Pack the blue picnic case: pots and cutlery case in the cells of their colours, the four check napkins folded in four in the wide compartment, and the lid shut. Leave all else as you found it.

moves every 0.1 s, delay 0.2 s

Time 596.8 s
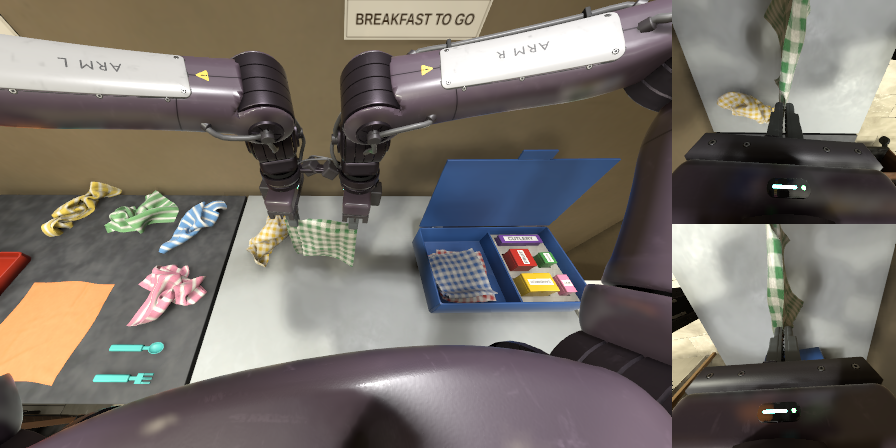C555 R509605324500600499504501600002e578514303 L475605325500600500496500400003e416514284 E492554

R492492512500490500500 L491493500500490500500e498495496
L497498499
hold
R502500498501500500500
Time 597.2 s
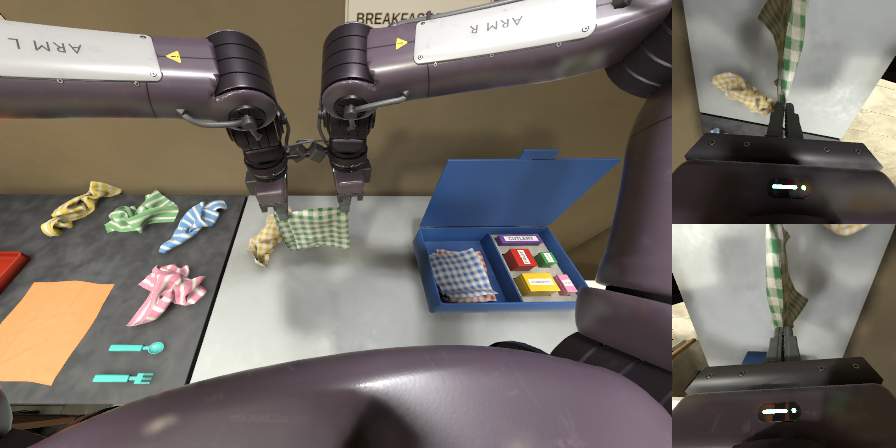C555 R504601331500600499486501599002e572511303 L471601325501600500515500401003e413511280 E492554

hold
hold
hold
hold
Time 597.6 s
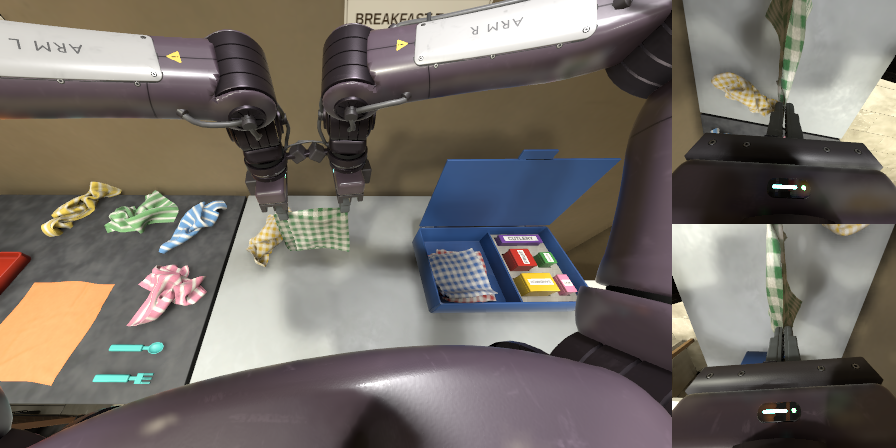C555 R504601331500600500485500599002e572511303 L471601325500600500515500401003e413511280 E492554

R501500499
hold
hold
hold
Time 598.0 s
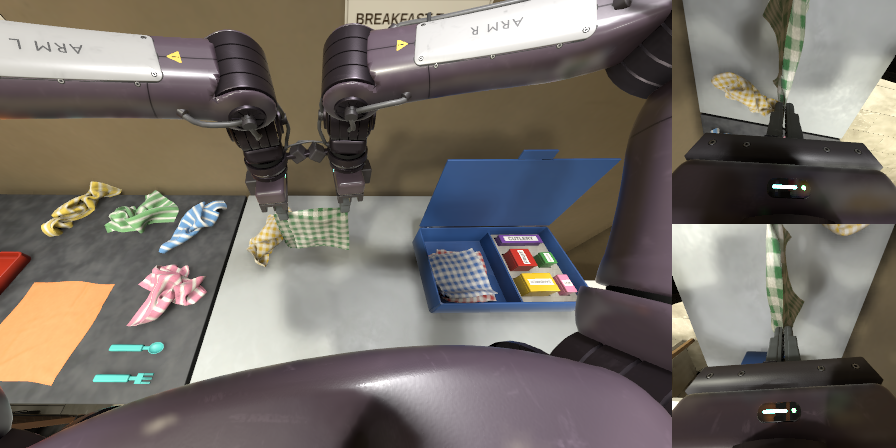C555 R504601331500600500486500599002e572511303 L471601325500600500514500401003e413511280 E492554

hold
hold
hold
hold
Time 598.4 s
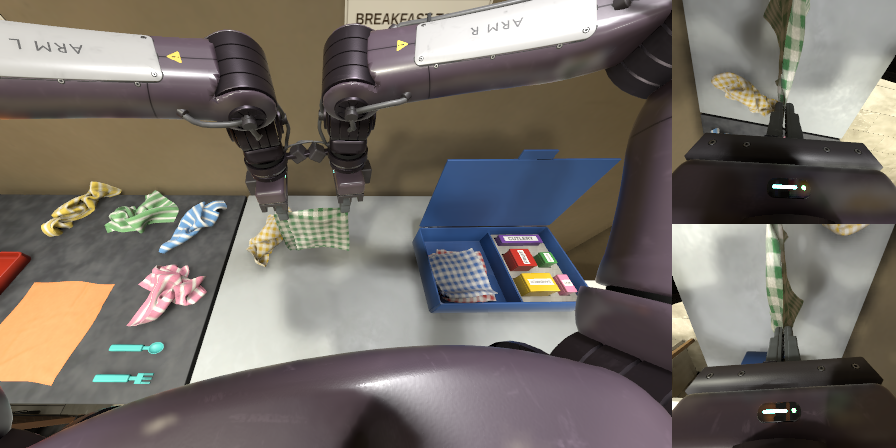C555 R504601331500600500486500599002e572511303 L471601325500600500514500401003e413511280 E492554

hold
hold
hold
hold
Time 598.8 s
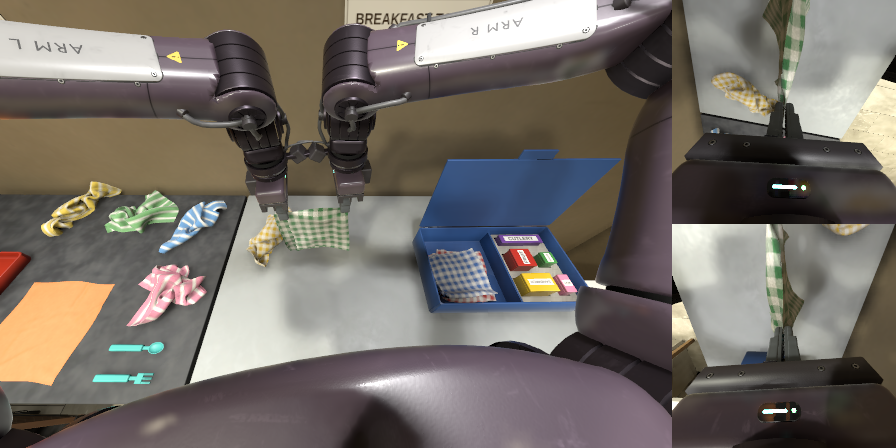C555 R504601331500600500486500599002e572511303 L471601325500600500514500401003e413511280 E492554

B500498499
B499492498
B498483497
B498474495
B497466492
